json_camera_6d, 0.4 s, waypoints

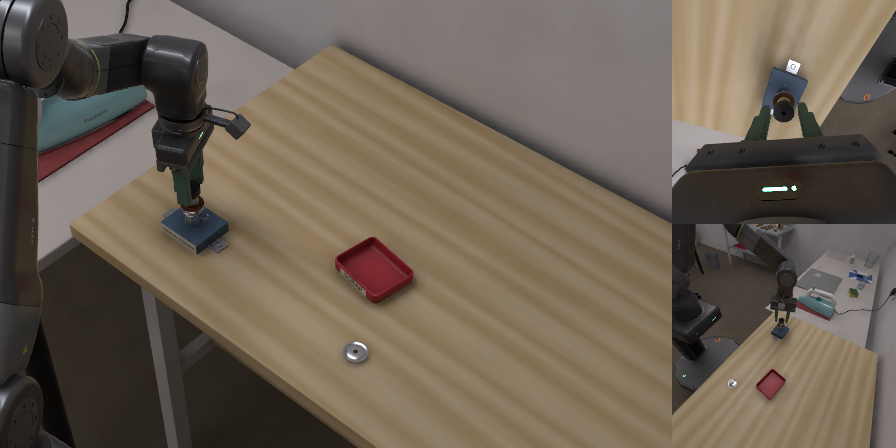R -218 -56 1677, -2 70 71, -27 68 -68, 40. Camera 1254, 1 -70 -71
{"arm": {"position": [-0.218, -0.056, 1.677], "rotation": [0.963, 0.201, -0.177, -0.268, 0.682, -0.681], "gripper": 0.040}}

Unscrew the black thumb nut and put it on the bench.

{"arm": {"position": [-0.219, -0.056, 1.677], "rotation": [0.313, 0.681, -0.662, -0.950, 0.212, -0.231], "gripper": 0.040}}
